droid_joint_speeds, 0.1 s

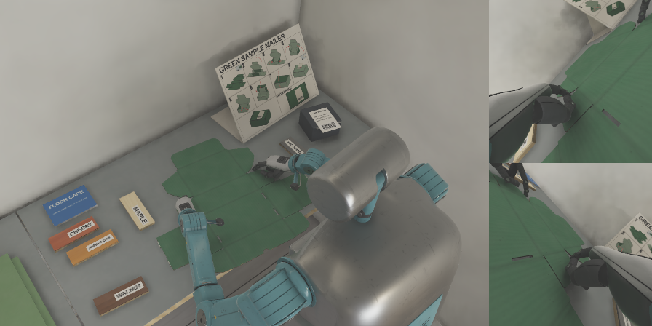R joints 23 23 -25 98 18 -54 14, 555 -186 813, 20 6 -98, 94 26 21, 0, tips 33 78 95, 29 112 120, 5 40 64. L joints 30 15 -26 88 13 -53 12, 594 146 813, 21 -6 -98, -94 25 -22, 0, tips 33 -78 95, 29 -111 120, 5 -40 64. Torso joints 312. Base. Camera -261 593 2181, 51 -41 -75, -62 -79 1

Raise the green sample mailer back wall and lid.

[-0.17, 0.02, 0.01, 0.23, -0.10, -0.07, 0.08, 1.00, 0.000, 0.000, 0.000, 0.000, 0.000, 0.000, 0.000, 0.000, 0.000, -0.29, 0.13, 0.04, 0.45, -0.05, -0.13, 0.08, 1.00, 0.000, 0.000, 0.000, 0.000, 0.000, 0.000, 0.000, 0.000, 0.000, 0.000, 0.000, 0.000, 0.00]
